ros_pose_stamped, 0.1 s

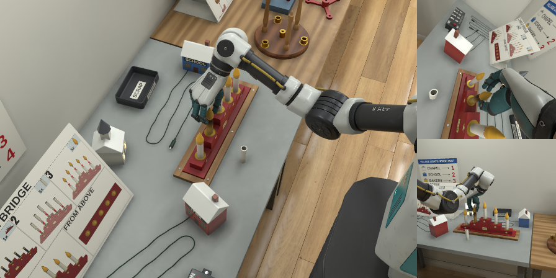R 562 -274 159, 0 0 -100, 35 94 0, 29, tips 15 25 125, 23 69 125, 6 69 125, -10 40 66, -22 40 59. Base. Camera 205 517 1236, 24 -53 -81, -91 -41 0
pose: {position: {x: 0.5615, y: -0.2736, z: 0.1588}, orientation: {x: 0.176, y: 0.984, z: -0.001, w: 0.001}}
gripper: {position: 0.0292}
thumb: {thumb_x: 0.0150, thumb_y: 0.0249, thumb_z: 0.1245}
index: {index_x: 0.0235, index_y: 0.0692, index_z: 0.1251}
middle: {middle_x: 0.0063, middle_y: 0.0690, middle_z: 0.1251}
ring: {ring_x: -0.0100, ring_y: 0.0403, ring_z: 0.0661}
little: {little_x: -0.0219, little_y: 0.0395, little_z: 0.0591}
base: {forward: 0.0000, left: 0.0000, turn_left: 0.000}

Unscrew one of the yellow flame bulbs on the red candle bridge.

pose: {position: {x: 0.5623, y: -0.2734, z: 0.1581}, orientation: {x: 0.413, y: 0.911, z: -0.001, w: 0.000}}
gripper: {position: 0.0291}
thumb: {thumb_x: 0.0148, thumb_y: 0.0250, thumb_z: 0.1245}
index: {index_x: 0.0235, index_y: 0.0692, index_z: 0.1250}
middle: {middle_x: 0.0062, middle_y: 0.0692, middle_z: 0.1251}
ring: {ring_x: -0.0101, ring_y: 0.0404, ring_z: 0.0657}
little: {little_x: -0.0217, little_y: 0.0395, little_z: 0.0593}
